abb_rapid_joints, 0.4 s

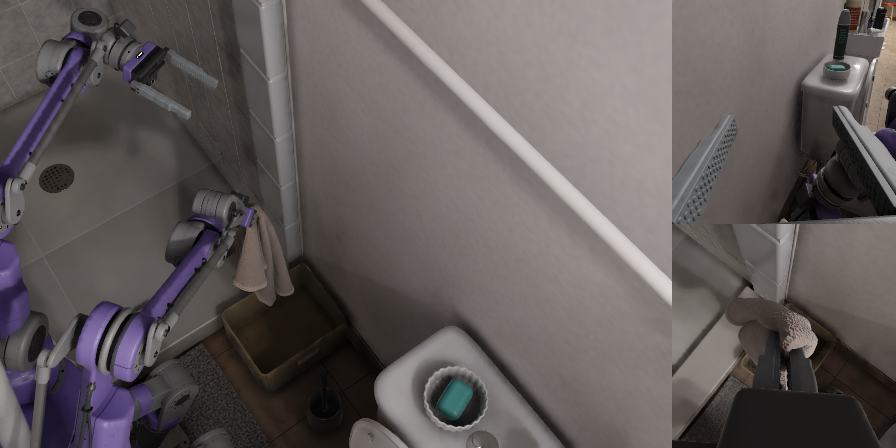R joints -38 24 117 -10 52 7, 461 206 730, 40 27 -87, 54 -84 -1, 5. L joints 43 8 88 83 105 83, 435 284 1080, 43 -88 -20, -89 -46 9, 80. Torso joints 140. Camera 127 -584 2138, 29 41 -87, 82 -58 0
T_ROB_R: MoveAbsJ [-37.7,23.9,116.7,-10.2,51.8,6.6], vmax, fine, tool0;
T_ROB_R: g_MoveTo 4.8;
T_ROB_L: MoveAbsJ [42.7,8.3,87.9,83.4,104.7,82.8], vmax, fine, tool0;
T_ROB_L: g_MoveTo 80.0;
Set_torso [139.9];

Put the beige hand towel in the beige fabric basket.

T_ROB_R: MoveAbsJ [-38.1,22.0,115.0,-11.2,51.0,7.2], vmax, fine, tool0;
T_ROB_R: g_MoveTo 0.0;
T_ROB_L: MoveAbsJ [43.6,7.0,85.9,83.9,105.5,82.0], vmax, fine, tool0;
Set_torso [96.7];
